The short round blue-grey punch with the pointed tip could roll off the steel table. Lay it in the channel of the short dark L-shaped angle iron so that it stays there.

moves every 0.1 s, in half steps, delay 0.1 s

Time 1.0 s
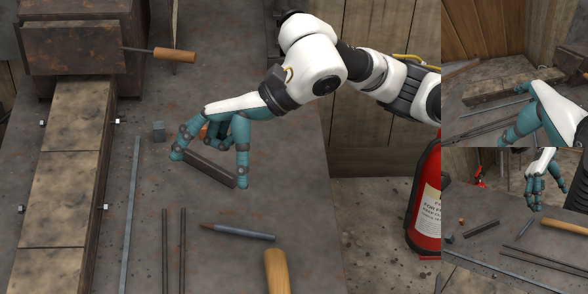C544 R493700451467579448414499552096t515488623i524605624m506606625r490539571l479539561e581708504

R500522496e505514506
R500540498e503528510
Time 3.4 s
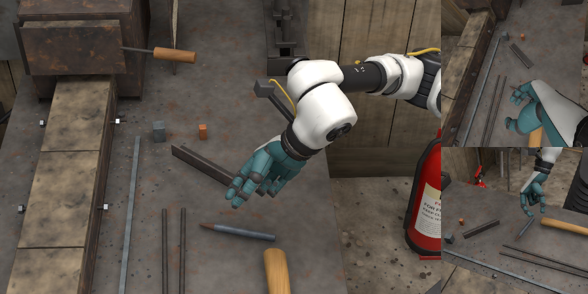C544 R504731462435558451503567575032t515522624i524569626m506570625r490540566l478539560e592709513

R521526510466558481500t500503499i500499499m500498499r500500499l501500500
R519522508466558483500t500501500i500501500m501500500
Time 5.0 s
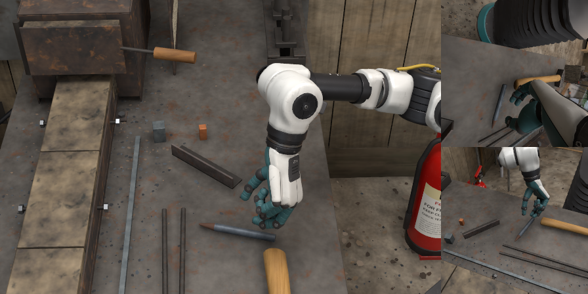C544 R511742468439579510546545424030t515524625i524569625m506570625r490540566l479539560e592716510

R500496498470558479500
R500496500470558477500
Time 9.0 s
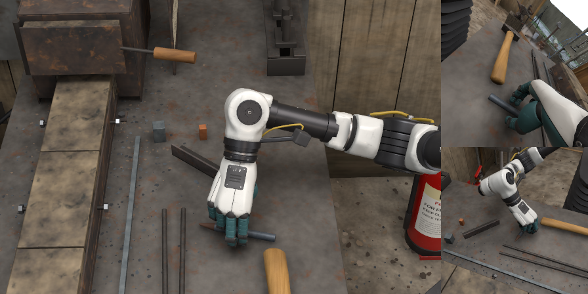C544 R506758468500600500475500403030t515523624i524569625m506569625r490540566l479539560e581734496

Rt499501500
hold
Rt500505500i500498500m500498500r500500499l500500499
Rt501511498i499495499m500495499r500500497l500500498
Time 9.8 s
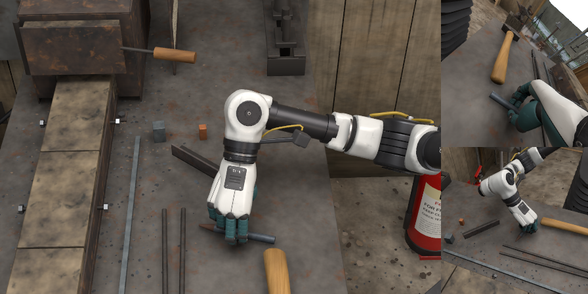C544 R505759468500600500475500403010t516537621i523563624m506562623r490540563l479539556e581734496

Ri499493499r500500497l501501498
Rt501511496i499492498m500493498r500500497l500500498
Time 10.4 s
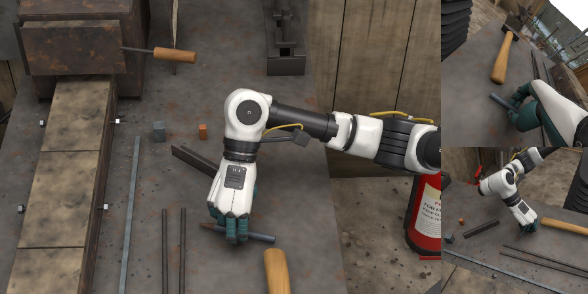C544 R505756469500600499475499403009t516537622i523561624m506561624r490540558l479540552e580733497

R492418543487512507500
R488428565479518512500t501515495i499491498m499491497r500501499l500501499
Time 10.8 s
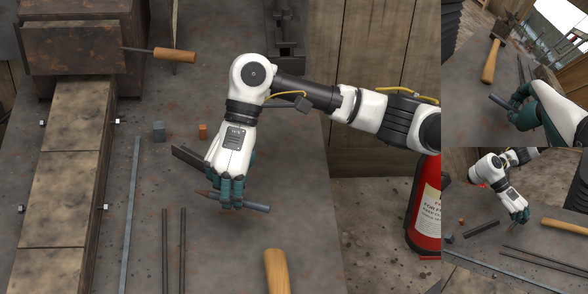C544 R502743480492599486465484408009t516536623i524561625m506560625r490541556l478542551e584723505

R482484588473524517500t501517494i498491497r499502499
R483496594473524517500
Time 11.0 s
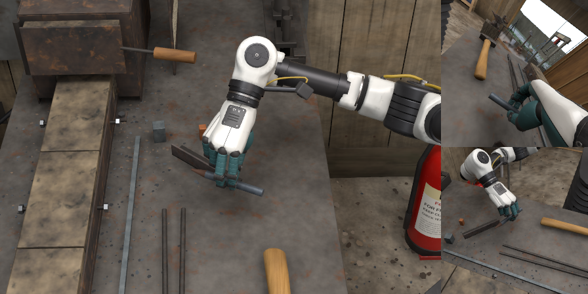C544 R500742489485596477458473413009t516536623i524560625m506560625r490542556l478542551e587720507

R483504596473522515500
R483512594475522514500
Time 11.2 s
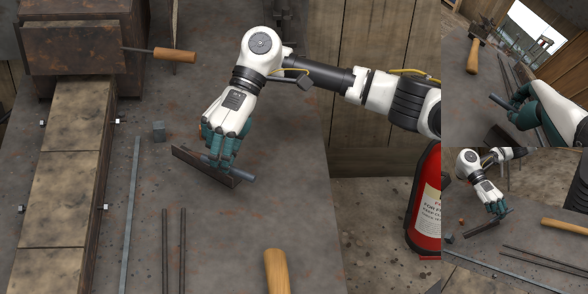C544 R498742500478593469453462420009t516536623i523561625m506560625r490543556l478542551e587719507

R482518584479520514500
R486522564487512509500
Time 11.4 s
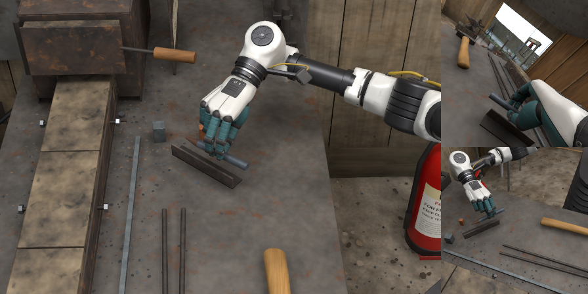C544 R495744509471588464449453427009t516536623i523561625m506560625r490543556l478542551e584720506

R493518537492506505500
R497510514
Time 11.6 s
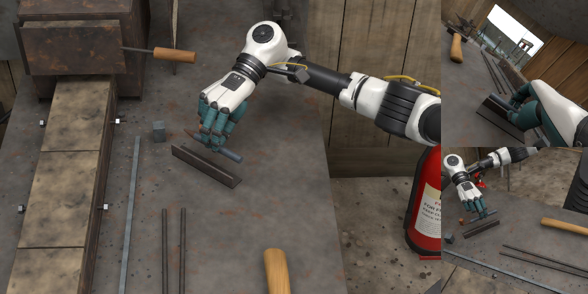C544 R494747514468587461449450430009t516536623i523561625m506560625r490543556l478542551e580721504

hold
hold
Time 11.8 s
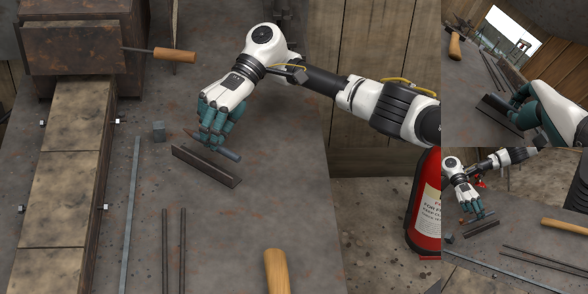C544 R494747514468586461448450431009t516536623i523561625m506560625r490543556l478542551e579721504

hold
R504496496
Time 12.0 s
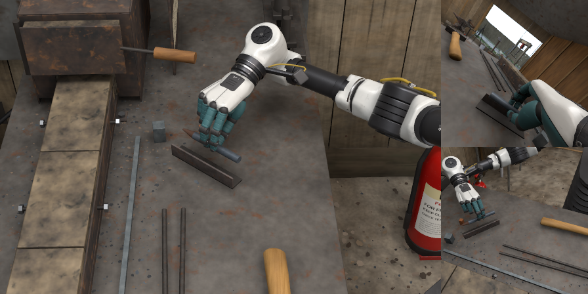C544 R494747514468587461448450430009t516536623i523561625m506560625r490543556l478542551e579721504

R501502494
R501512490
R501522488
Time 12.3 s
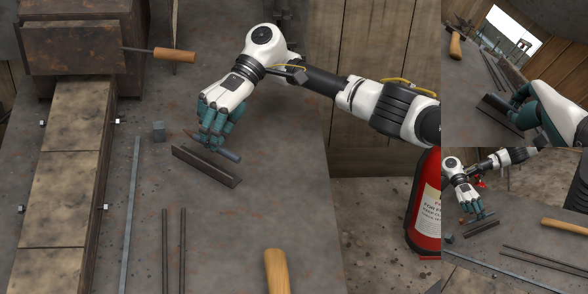C544 R493748514468587461448450430009t516536623i523561625m506560625r490543556l478542551e579721504

R501528492
R502528496
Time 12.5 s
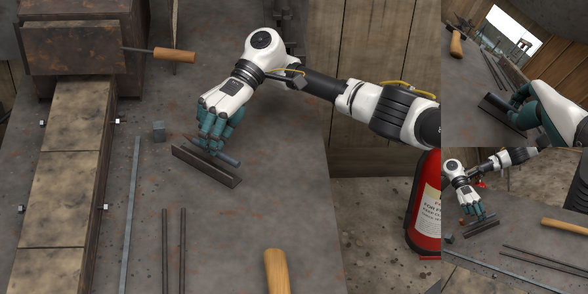C544 R493751513468587461448450430009t516536623i523561625m506560625r490543556l478542551e579723503

R504524496
R504516496
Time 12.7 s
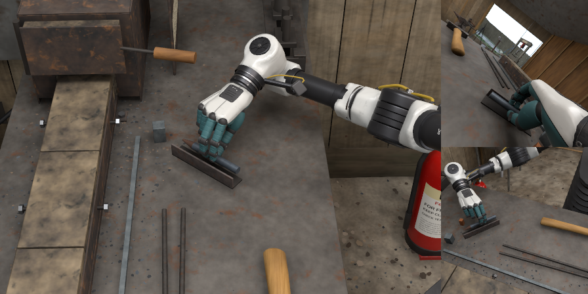C544 R493754513468587461448450431009t516536623i523561625m506560625r490543556l478542551e578723502

R504508498502500500500
R504500498
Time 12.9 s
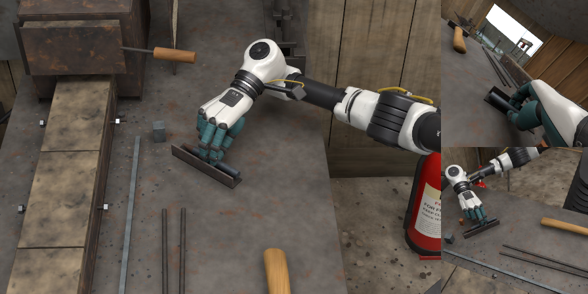C544 R493757513468587461448450431009t516536623i523561625m506560625r490543556l478542551e578724502

hold
hold
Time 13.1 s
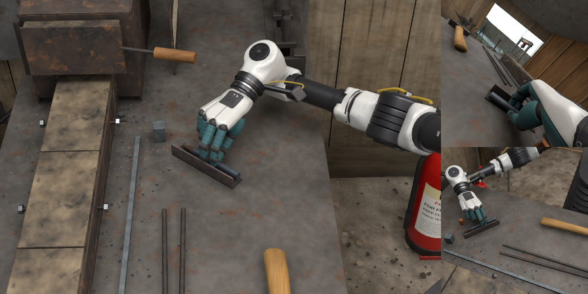C544 R493757513468587462449450430009t516536623i523561625m506560625r490543556l478542551e578724502

hold
Rt500509497i500495499m500496498
R504496498t500499500i500499500m500499500
R504494498t500498500i500502500m500502500
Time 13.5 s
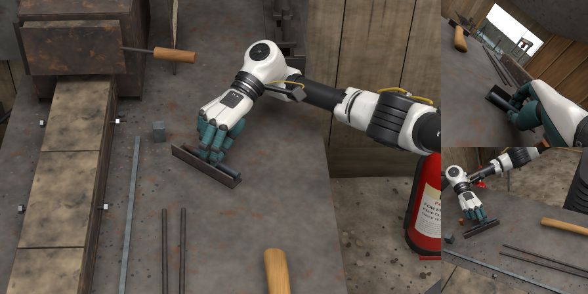C544 R493757513468587462448450430010t516536623i523561625m506560625r490543556l478542551e578724502

R506492497m500502500
hold
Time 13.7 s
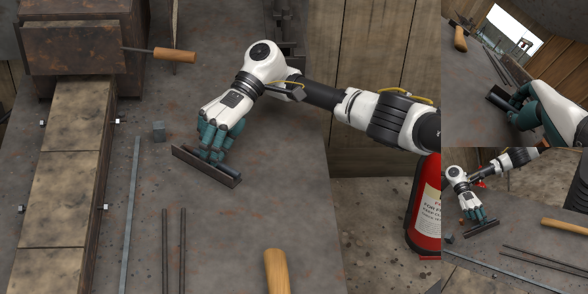C544 R493757513468587462448450430012t516534623i523562625m506561625r490543556l478542551e578724502

Rt500499500r500499501l500500501
R504484498t499497501i500501500m500501500r500498504l500498504
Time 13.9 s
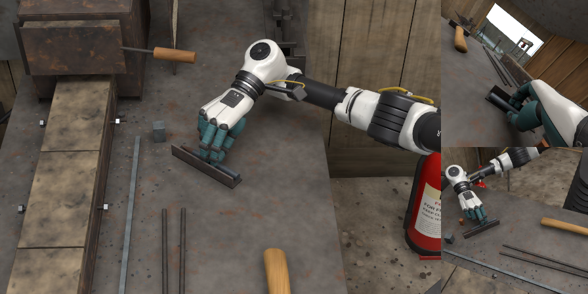C544 R494757513468587462448450430013t516534623i523563625m506562625r490543556l478542551e578724502

R506476499502500498500l500499503
R511476509511502491500t499497501r500499507l500499504
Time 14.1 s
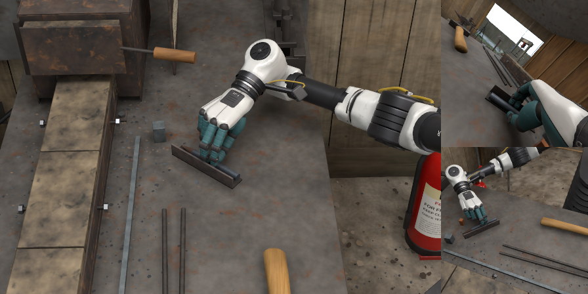C544 R494756513468587462448450430014t516533623i523563625m506563625r490542557l478541552e578724502

R518484516518502482500m500501500
R520490518520502482500l501498504
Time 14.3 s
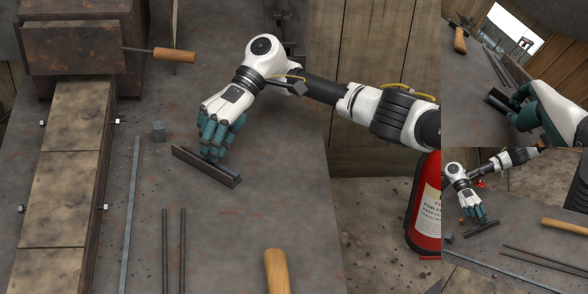C544 R495754515472590466446456428017t515531624i523563625m506563625r490541562l478541555e580721504

R517494512519502484500r500500502
R515498513517502484500r500500502l501499503
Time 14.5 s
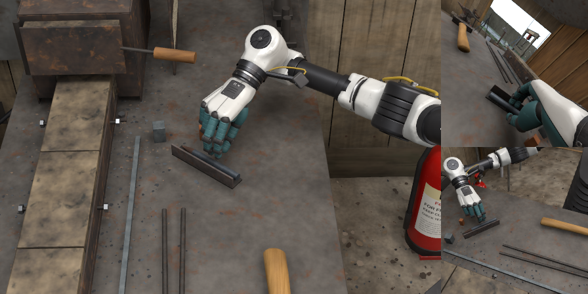C544 R497754517478594473443465426018t515531624i523563625m506564625r490541564l478539557e581720505

R513500511515502487500t500499500
R509510505513502489500
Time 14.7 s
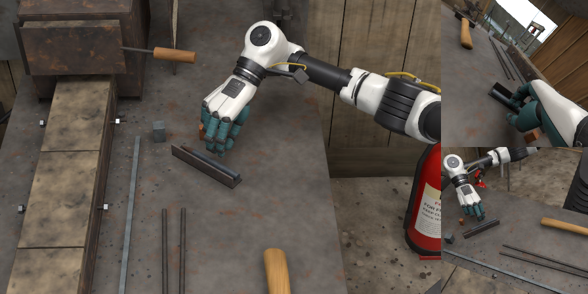C544 R498754519483596478441472424018t515530624i523563625m506564625r490541565l478539559e581718506

R504518498509500493500
R497512488504500496500
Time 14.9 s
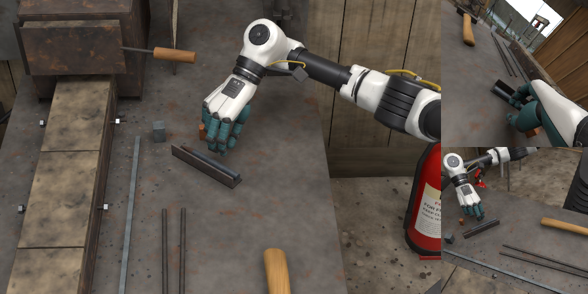C544 R499756520486598483439478424019t515530624i523563625m506564625r490541566l479539559e581719506

R488502479
R484496475
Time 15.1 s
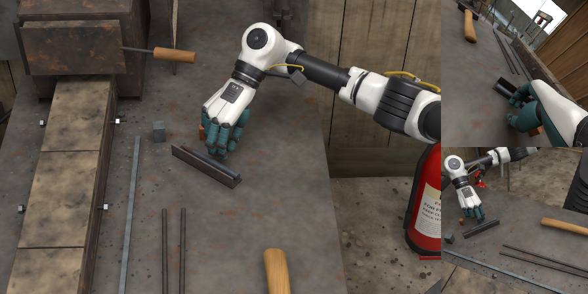C544 R498757519488598483439479423019t515530624i523563625m506564625r490541566l479539559e580719505

R486496475
R490496481
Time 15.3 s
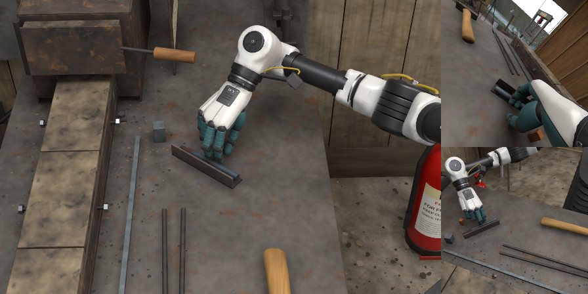C544 R496757516488598483439479423018t515530624i523563625m506563625r490541566l479539559e580720505

R495494488
R502486498m501501501
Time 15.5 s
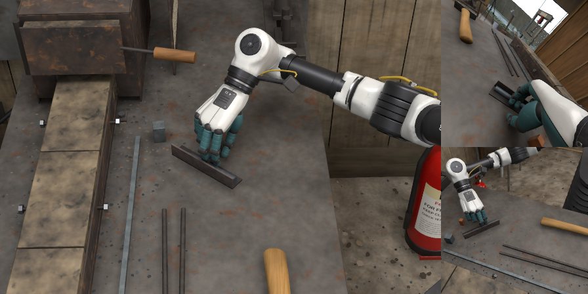C544 R495757515488598484439479423018t515530624i523563625m506563624r490541566l479539559e579720504

R508474503i501501500
R511458507
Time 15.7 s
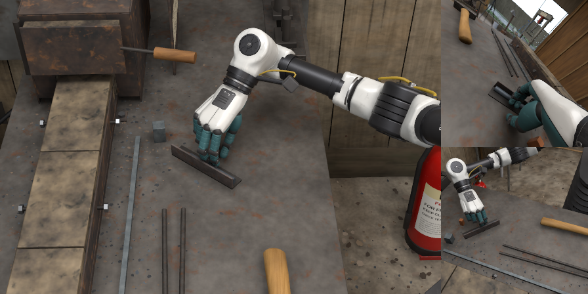C544 R495756515488598483439479423019t515530624i523563625m506564625r490541566l479539559e579720505

R511452507
R506464503
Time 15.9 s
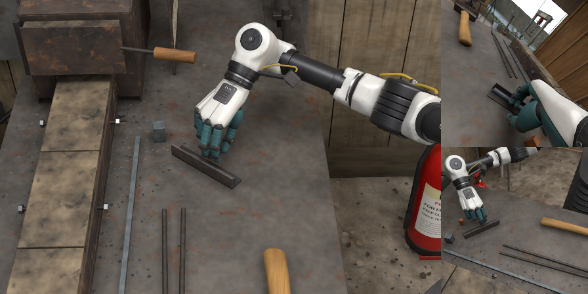C544 R496752516488598483439479423019t515530624i524564625m507564625r490541566l479539559e580718506

Rm499500500
R504494498
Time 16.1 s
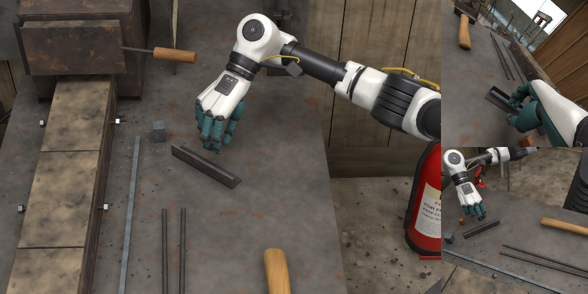C544 R496749516487598484439479423019t515530624i524564625m507564625r490541566l479539559e580717506

hold
hold
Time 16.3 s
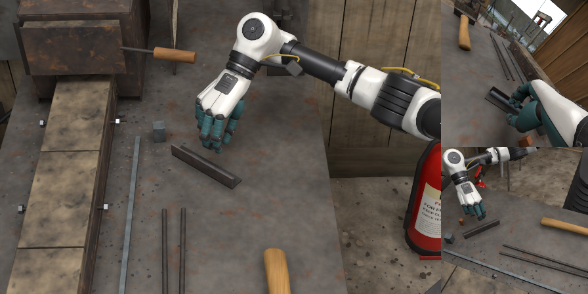C544 R496749516487598483439479423019t515530624i524564625m506564625r490541566l479539559e580717506

hold
hold
R504496498
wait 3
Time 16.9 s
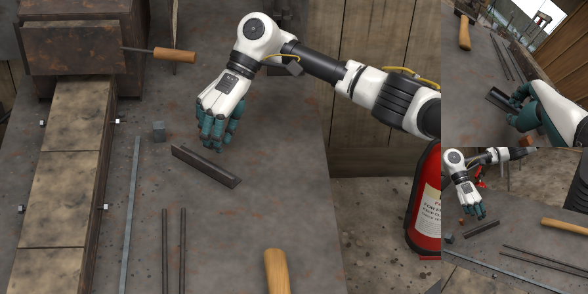C544 R497749516488598483439479423019t515530624i524564625m506564625r490541566l479539559e580717506

R504468496t500488500i500512500m500512500
R504440496t500476500i500524500m500522500
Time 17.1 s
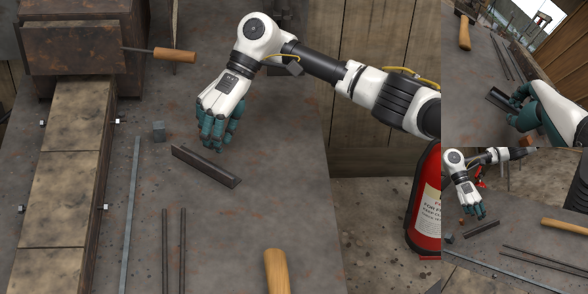C544 R497747516488598483439479423023t515528624i524566625m506566626r490541566l479539559e580716507

R504420498t500466500i499534500m500529501
R502420498t500469499i499531499m500531500
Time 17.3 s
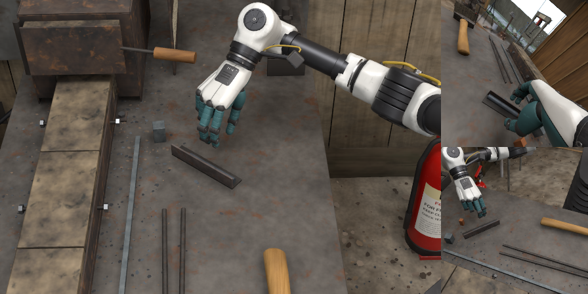C544 R497740516487598484439479423062t515508625i524587626m506584626r490541566l479539559e580714508

R502432498t500479498m500522499
R502452498
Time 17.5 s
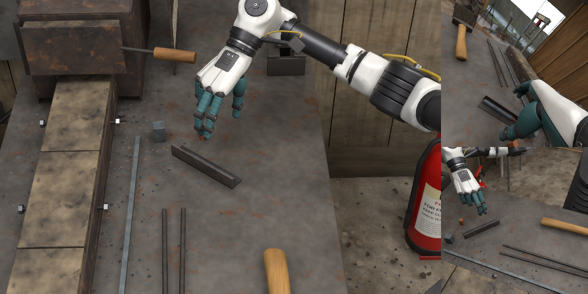C544 R497733516487598484439479423092t515493624i524602625m506599627r490541566l479539559e579712508

R504472498
R504484498
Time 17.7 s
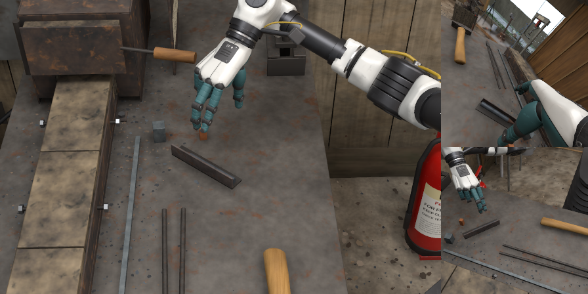C544 R497729516488598483439479423096t515488623i523606624m506606625r490541566l479539559e578710508

hold
R502494498
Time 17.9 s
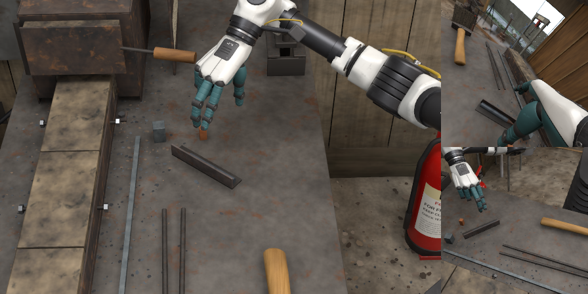C544 R497729516488598483439479423096t515488623i523606624m506606625r490541566l479539559e578710508

hold
hold
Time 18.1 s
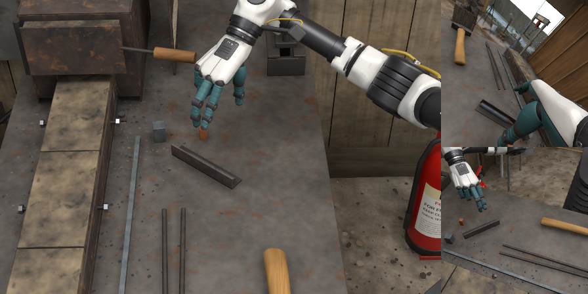C544 R497729516488598483439479423096t515488623i523606624m506606625r490541566l479539559e578710508

hold
hold
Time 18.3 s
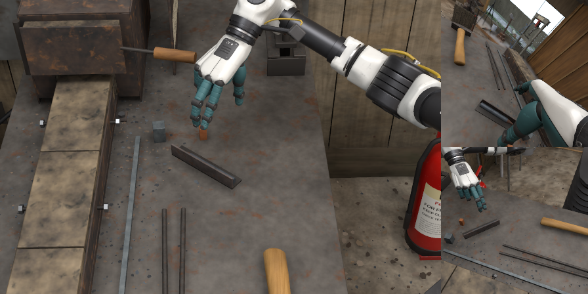C544 R497729516488598483439479423096t515488623i523606624m506606625r490541566l479539559e578710508

hold
hold
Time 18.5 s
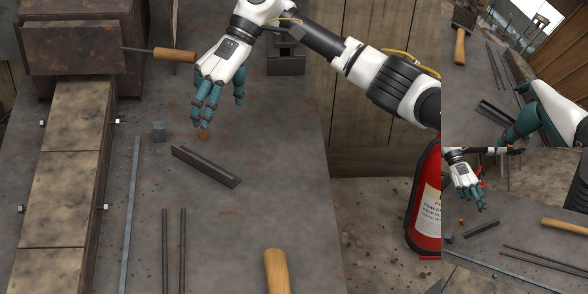C544 R497729516488598483439479423096t515488623i523606624m506606625r490541566l479539559e578710508

hold
hold
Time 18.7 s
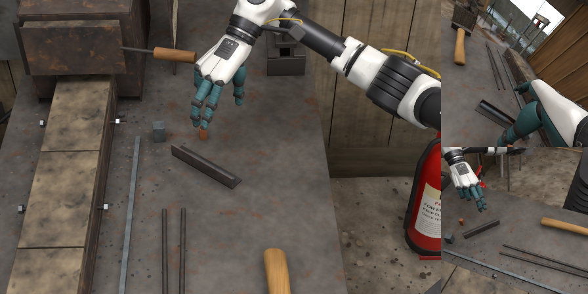C544 R497729516488598483439479423096t515488623i523606624m506606625r490541566l479539559e578710508

done
